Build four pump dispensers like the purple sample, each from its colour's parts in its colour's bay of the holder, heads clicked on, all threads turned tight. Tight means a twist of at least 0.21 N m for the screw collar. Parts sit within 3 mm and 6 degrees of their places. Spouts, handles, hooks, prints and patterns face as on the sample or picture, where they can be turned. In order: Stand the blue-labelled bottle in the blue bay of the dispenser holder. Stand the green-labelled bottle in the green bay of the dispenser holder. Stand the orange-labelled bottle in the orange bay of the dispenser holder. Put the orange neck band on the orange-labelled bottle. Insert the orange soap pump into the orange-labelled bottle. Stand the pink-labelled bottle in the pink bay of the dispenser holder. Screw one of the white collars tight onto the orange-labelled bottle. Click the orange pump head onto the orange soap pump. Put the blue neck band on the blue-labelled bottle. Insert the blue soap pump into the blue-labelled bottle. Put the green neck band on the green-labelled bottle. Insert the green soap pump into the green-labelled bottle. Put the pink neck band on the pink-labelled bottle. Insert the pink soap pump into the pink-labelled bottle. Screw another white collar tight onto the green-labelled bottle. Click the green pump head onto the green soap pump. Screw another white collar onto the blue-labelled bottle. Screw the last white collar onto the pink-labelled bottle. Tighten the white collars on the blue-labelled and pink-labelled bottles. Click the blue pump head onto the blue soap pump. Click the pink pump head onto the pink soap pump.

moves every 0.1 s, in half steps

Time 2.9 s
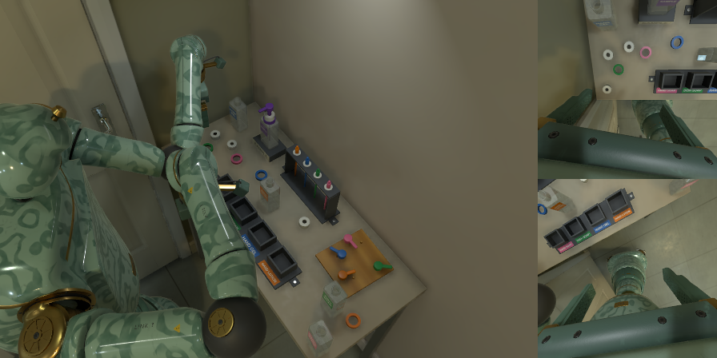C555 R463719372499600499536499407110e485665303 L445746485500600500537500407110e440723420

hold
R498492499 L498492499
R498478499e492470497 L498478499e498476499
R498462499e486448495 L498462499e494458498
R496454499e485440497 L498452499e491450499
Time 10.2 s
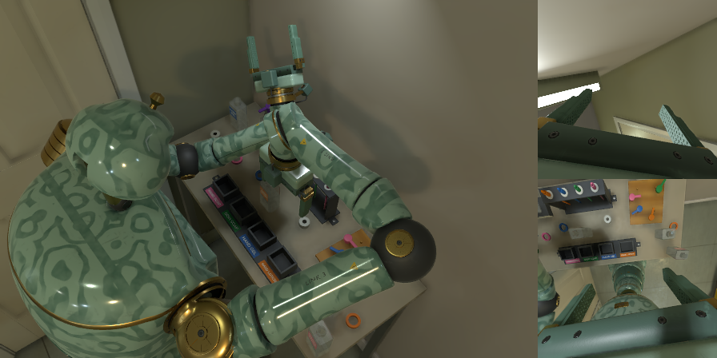C555 R505709387500600499565499424110e546651327 L499667472488428568423550540110e440737434

L573518497519592504500e438498564
L582538494510596514500e428494565
L582550494504582532500e430492559
L572544499509550550500e440492544
L555532502524518560500e456498525
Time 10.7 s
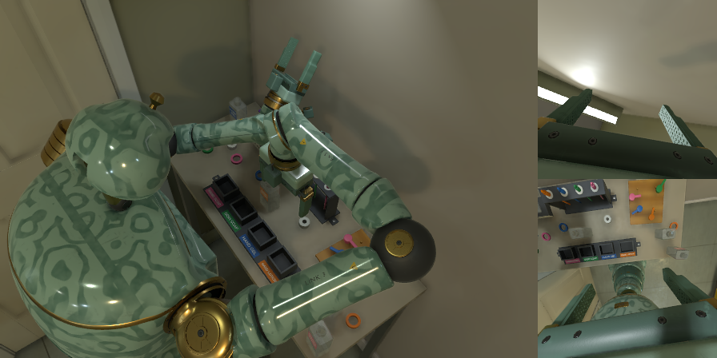C555 R505709387500600499565499424110e546651327 L520677471548427549461532586110e424736449

L542520502539500563500e464502514
L533518498548494560500e469504510
L526516491556496556500e474502509
L523518482562498551500e479498510
L526522467573502548500e486492513
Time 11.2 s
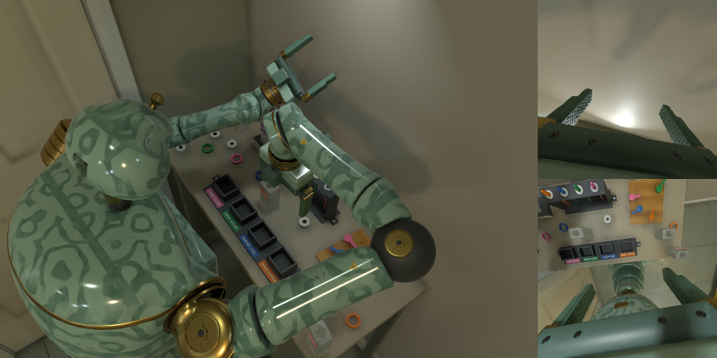C555 R505709387500600499565499424110e546651327 L529683469582446521457468585110e417737451

L531528451585506546500e496484517
L536540445596508544500e505476521
L535556449601510543500e513470524
L529564454606514544500e515466525
L518570464607516542500e518460527
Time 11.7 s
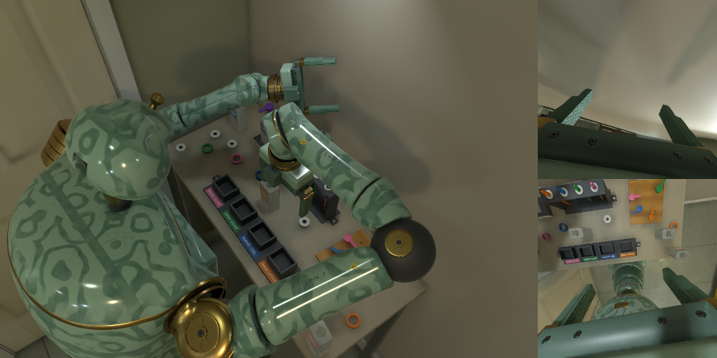C555 R505709387500600499565499424110e546651327 L538696456597485482490404526110e418731456

L508564464609524539500e520450531
L498546443615538534500
L489520422615552527500e535410541
L475506417608560519500e533396540
L461504429600562518500e525392534
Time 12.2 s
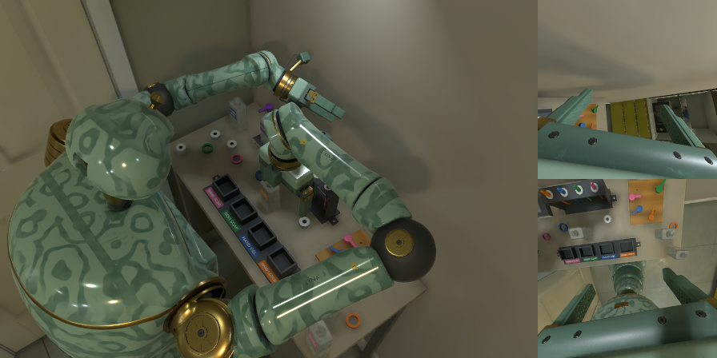C555 R505709387500600499565499424110e546651327 L537707440583541462503429430110e425712465

L450510453595562517500e519392528
L443514480588560520500e511394522
L436512502584558522500e506396516
L431508523581554524500e498400510
L425508538577552529500e498402503
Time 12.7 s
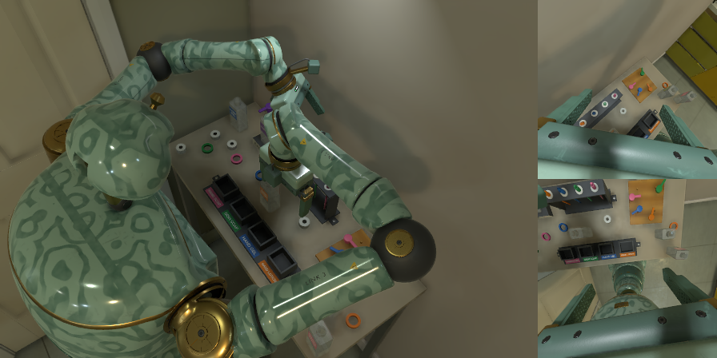C555 R505709387500600499565499424110e546651327 L522710437553582477462498407110e427685471

L423518551574550537500e497408498
L426540558570538546500e510428490
L433562558566522553500e527450482
L443576558564510552500e543472476
L454574556564504544500e550488474
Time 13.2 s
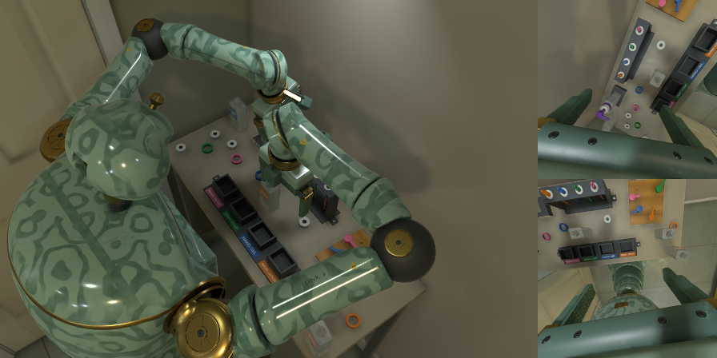C555 R505709387500600499565499424110e546651327 L505720450517597518432525431110e431669468

L460560555564502537500e551494472
L465540554563504532500e549496471
L472522551561506528500e543500474
L481508545557508523500e540502474
L490498539555510519500e539496471
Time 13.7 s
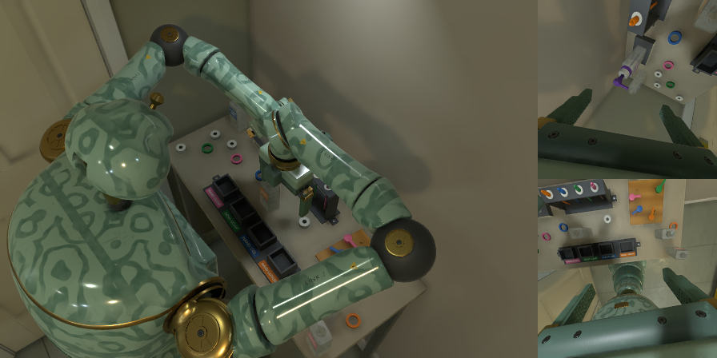C555 R505709387500600499565499424110e546651327 L496732465492573568419535453110e442669462

L496490534551512514500e537496472
L499484529548514511500e529496476
L504480522544514511500e528502478
L507478517540514509500e525500478
L508480513534514507500e520500482
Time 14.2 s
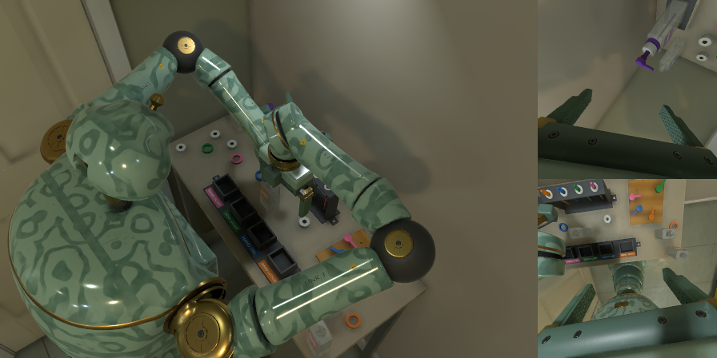C555 R505709387500600499565499424110e546652327 L496728474496532595410540483110e450668456

L510478510530512506500e516498484
L508482506525512505500e514502487
L508484503522510503500e514502487
L506488502518508503500
L506490502513506502500
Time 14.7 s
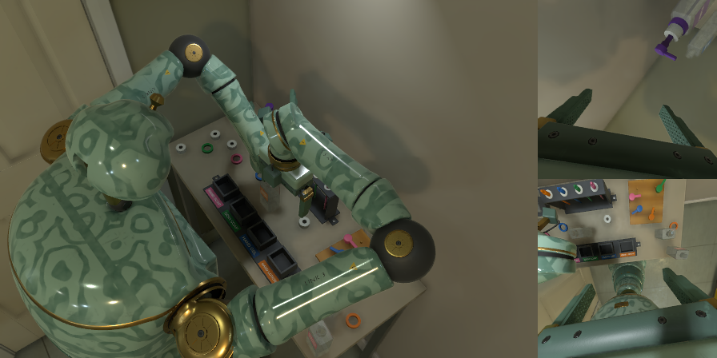C555 R505709387500600499565499424110e546652327 L498723476505511599407538500110e453668452

L504492501509504501500
hold
hold
hold
L497500501498500499500
L487506508490492493500
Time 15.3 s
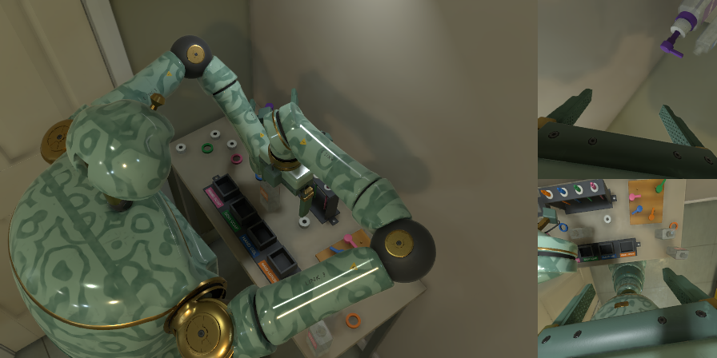C555 R505709387500600499565499424110e546651327 L499722476507506600407537504110e454668451

L470520523476476481500
L446538536459456464500e461510539
L429556539443438448500e440518555
L422564531434420434500e423518561
L429562519428408425500e408518563
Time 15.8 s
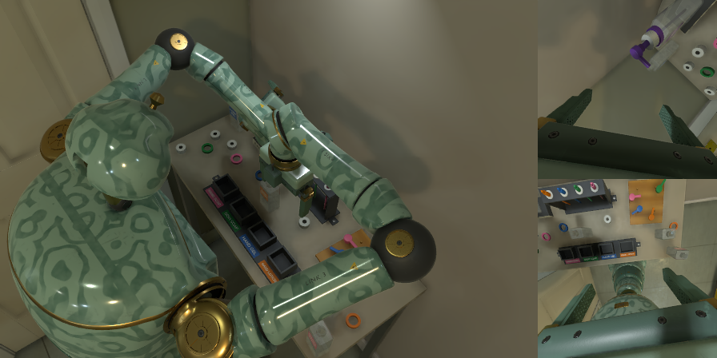C555 R505709387500600499565499424110e546651327 L485734484474549583438558447110e441670462

L447548507429400419500e396518559
L468526500434398420500e393516550
L488500504440402425500e395514539
L502480511449414433500e405516529
L507472517460432448500e424516518
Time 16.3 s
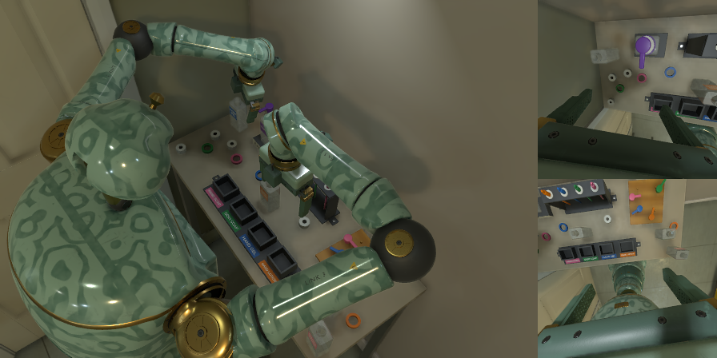C555 R505709387500600499565499424110e546651327 L477739486484598514543519412110e415675474

L506472516473454465500
L503482509486476481500
hold
hold
hold
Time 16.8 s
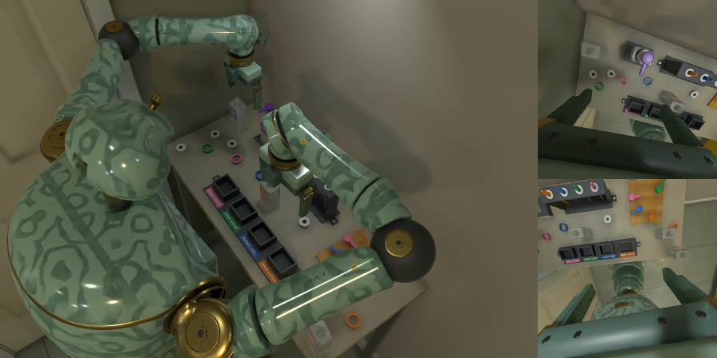C555 R505709387500600499565499424110e546651327 L478735488500600499563499422110e407676476

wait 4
L498498499
hold
hold
R510518490 L494512515
R525540478503502499463 L489528536501500498463
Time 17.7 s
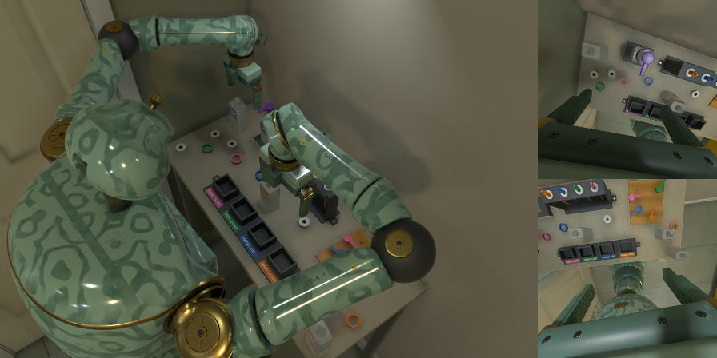C555 R506710386500600499565499424110e546652326 L478736489500600500563500422110e407676476

R540564467503504499500 L485546557
R548578458500506500500 L480558571
R551584455500506500500 L479566576
R551586455 L479570573
R551586455501504498500 L479570568
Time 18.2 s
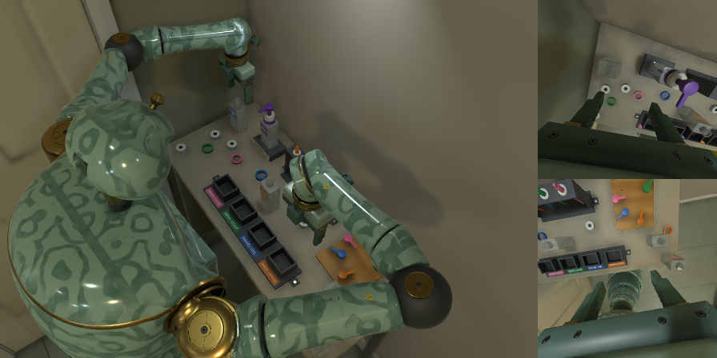C555 R518731376500600500562500422073e553664313 L473751507500600499563499422073e409686476

R552586453500506500500 L482566561
R552586453498506499500 L487552547
R554584454499504497500 L493534531
R552582456501504498500 L496516517
R546576459500506500500 L499506504
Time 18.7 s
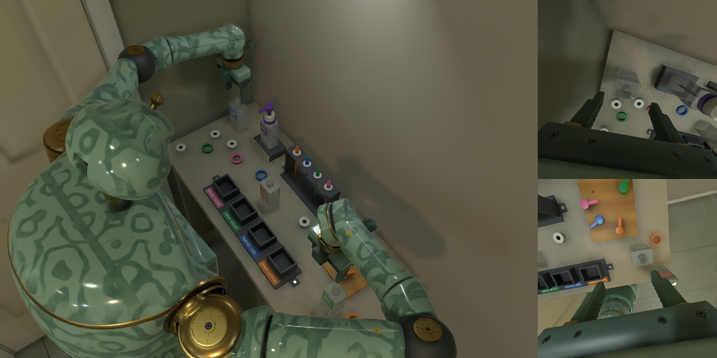C555 R532754364500600500558500419073e554677298 L469764518500600500562500422073e414693474

R534558468
R525540478 L500498500500498500500
R512520489
hold
hold
